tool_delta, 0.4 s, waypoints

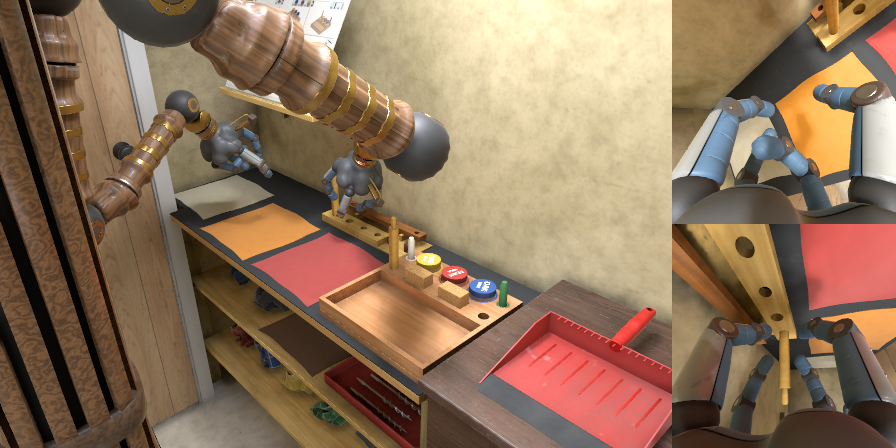R -2 637 1379, -25 84 48, -90 -39 21, 55, tips 0 -37 179, 37 0 179, 0 37 179, -37 0 179. L -268 560 1466, 44 77 47, 74 -1 -67, 77, tips 0 67 179, 32 0 179, 0 -30 179, 26 0 114. Base. Camera 1531, -2 46 89, 100 5 0

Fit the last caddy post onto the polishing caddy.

R495508514500499500499t500500500i500500500m500500500r500500500 L500500500500500500501t500500500i500500500m500499500r500500500 B500500500
